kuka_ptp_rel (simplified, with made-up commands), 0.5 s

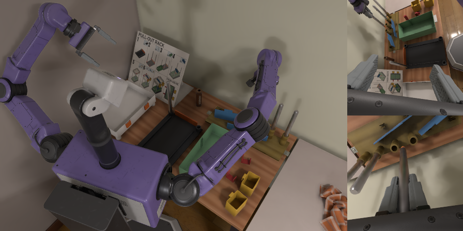R joints 122 34 42 49 -28 -95 60, 660 -412 268, 14 -7 -99, 47 88 0, 18. L joints 137 63 91 96 110 109 -112, 402 188 548, 12 -70 -71, -73 42 -54, 94. Torso joints 704. Base. Camera -278 -378 1186, 58 26 -77, 35 -94 -5

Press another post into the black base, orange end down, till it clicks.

R: PTP_REL {A1 1.07, A2 0.19, A3 -0.31, A4 1.27, A5 0.11, A6 -0.20, A7 0.78}
R: GRIP(0.0)
L: PTP_REL {A1 0.03, A2 0.09, A3 0.02, A4 0.07, A5 0.00, A6 0.02, A7 0.00}
